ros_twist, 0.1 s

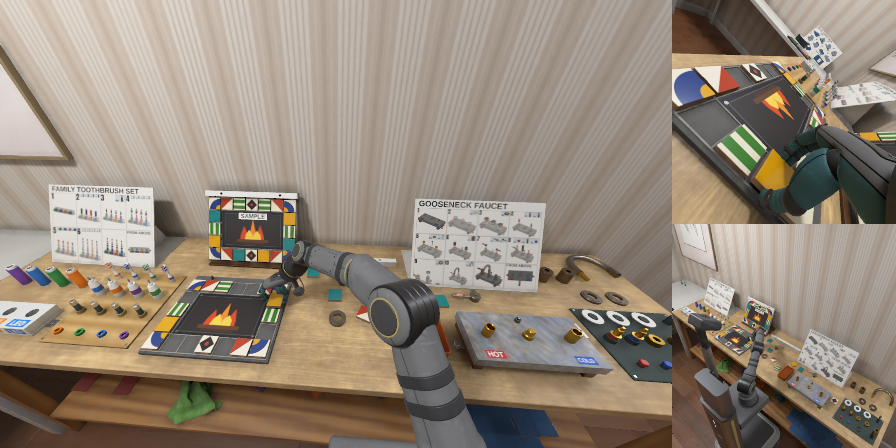R 467 383 30, 0 2 -100, 1 100 2, 39, tips 13 15 104, 18 66 105, 4 66 105. Base. Camera 29 165 615, 83 5 -55, 7 -100 0

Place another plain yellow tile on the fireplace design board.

twist: {linear: {x: -0.002, y: 0.000, z: -0.011}, angular: {x: 0.00, y: 0.00, z: 0.00}}
gripper: {position: 0.024}
thumb: {thumb_x: 0.000, thumb_y: 0.000, thumb_z: 0.000}
index: {index_x: 0.000, index_y: 0.000, index_z: 0.000}
middle: {middle_x: 0.000, middle_y: 0.000, middle_z: 0.000}
cmd_vel: {linear: {x: 0.000, y: 0.000}, angular: {z: 0.00}}
